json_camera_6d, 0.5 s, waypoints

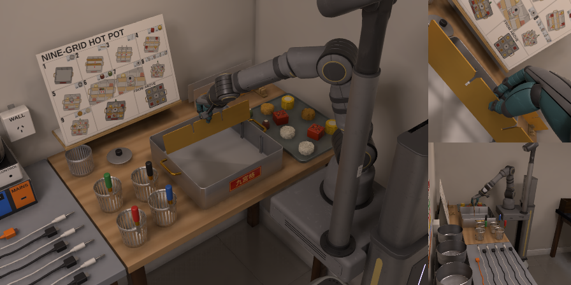R -22 -71 1609, 8 69 72, -59 -55 59, 0, tips 12 34 104, 19 45 105, 5 43 106. Base. Camera 1109, -3 -78 -62
{"arm": {"position": [-0.022, -0.071, 1.609], "rotation": [-0.804, 0.470, -0.364, -0.590, -0.551, 0.591], "gripper": 0.000, "thumb": [0.012, 0.034, 0.104], "index": [0.019, 0.045, 0.105], "middle": [0.005, 0.043, 0.106]}, "base": [0.000, 0.000, 0.000]}

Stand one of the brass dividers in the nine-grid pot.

{"arm": {"position": [-0.022, -0.060, 1.617], "rotation": [-0.802, 0.477, -0.359, -0.591, -0.550, 0.590], "gripper": 0.000, "thumb": [0.012, 0.048, 0.099], "index": [0.018, 0.040, 0.102], "middle": [0.004, 0.035, 0.101]}, "base": [0.000, 0.000, 0.000]}
